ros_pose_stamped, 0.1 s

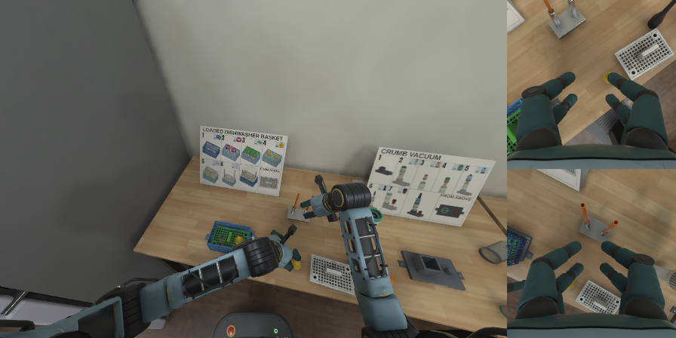R 460 -214 360, 38 11 -92, 26 -96 -1, 26, tips 19 -21 131, 19 21 131, -19 21 131, -19 -21 131. L 336 -105 319, 36 -40 -84, -75 -66 0, 44, tips 18 30 131, 19 -30 131, -19 -30 131, -19 30 132. Base. Head 0 47. Camera 132 -1 926, 68 0 -73, 0 -100 0
right_pose: {position: {x: 0.4603, y: -0.2142, z: 0.3600}, orientation: {x: -0.971, y: -0.130, z: -0.198, w: 0.031}}
right_gripper: {position: 0.0260}
right_thumb: {thumb_x: 0.0188, thumb_y: -0.0212, thumb_z: 0.1313}
right_index: {index_x: 0.0186, index_y: 0.0210, index_z: 0.1310}
right_middle: {middle_x: -0.0186, middle_y: 0.0208, middle_z: 0.1308}
right_ring: {ring_x: -0.0186, ring_y: -0.0205, ring_z: 0.1310}
left_pose: {position: {x: 0.3363, y: -0.1045, z: 0.3187}, orientation: {x: 0.875, y: -0.396, z: 0.256, w: 0.113}}
left_gripper: {position: 0.0437}
left_thumb: {thumb_x: 0.0183, thumb_y: 0.0296, thumb_z: 0.1312}
left_index: {index_x: 0.0186, index_y: -0.0303, index_z: 0.1315}
left_middle: {middle_x: -0.0186, middle_y: -0.0301, middle_z: 0.1311}
left_ring: {ring_x: -0.0186, ring_y: 0.0304, ring_z: 0.1316}
base: {forward: 0.0000, left: 0.0000, turn_left: 0.000}
head: {pan: 0.000, tilt: 0.820}

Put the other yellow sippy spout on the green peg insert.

right_pose: {position: {x: 0.4614, y: -0.2211, z: 0.3553}, orientation: {x: -0.972, y: -0.122, z: -0.197, w: 0.026}}
right_gripper: {position: 0.0263}
right_thumb: {thumb_x: 0.0188, thumb_y: -0.0215, thumb_z: 0.1312}
right_index: {index_x: 0.0186, index_y: 0.0211, index_z: 0.1310}
right_middle: {middle_x: -0.0186, middle_y: 0.0206, middle_z: 0.1305}
right_ring: {ring_x: -0.0186, ring_y: -0.0207, ring_z: 0.1311}
left_pose: {position: {x: 0.3270, y: -0.1609, z: 0.3023}, orientation: {x: 0.845, y: -0.442, z: 0.267, w: 0.138}}
left_thumb: {thumb_x: 0.0183, thumb_y: 0.0297, thumb_z: 0.1312}
left_index: {index_x: 0.0186, index_y: -0.0303, index_z: 0.1314}
left_ring: {ring_x: -0.0186, ring_y: 0.0304, ring_z: 0.1315}
base: {forward: -0.0001, left: 0.0001, turn_left: 0.000}
head: {pan: 0.002, tilt: 0.820}
